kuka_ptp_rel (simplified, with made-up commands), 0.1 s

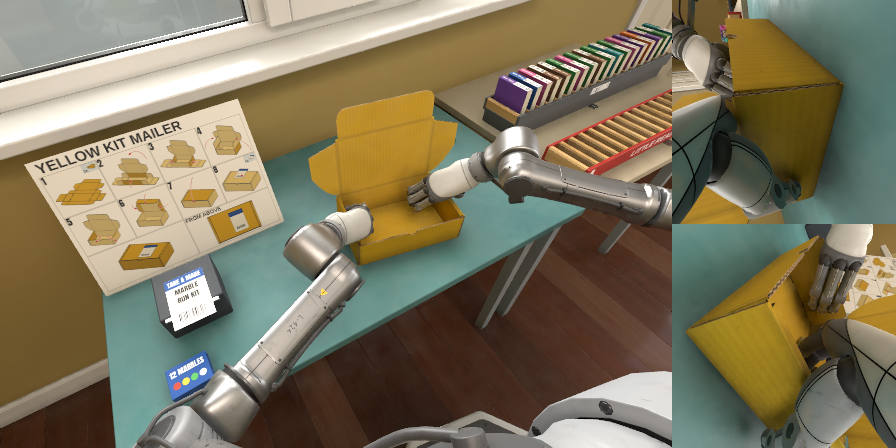R joints 30 35 -44 106 46 -52 -43, 641 -94 23, 51 -1 -86, 4 100 1, 55, tips 13 15 134, 25 86 136, 6 87 136, -12 86 131. L joints 24 42 -51 108 23 -28 -42, 648 124 36, 81 -3 -58, 4 100 0, 11, tips 17 -38 134, 24 -66 134, 6 -64 134, -11 -62 131. Torso joints 647. Base. Camera 120 288 649, 64 -17 -75, -33 -94 -7

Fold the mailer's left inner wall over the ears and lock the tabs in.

R: PTP_REL {A1 0.04, A2 -0.01, A3 -0.01, A4 -0.07, A5 0.05, A6 0.01, A7 -0.03}
R: GRIP(52.5)
L: PTP_REL {A1 -0.05, A2 -0.20, A3 -0.14, A4 -0.57, A5 -0.03, A6 0.44, A7 -0.16}
L: GRIP(0.0)
L: SET_thumb({thumb_x 1.0, thumb_y 0.2, thumb_z 0.6})
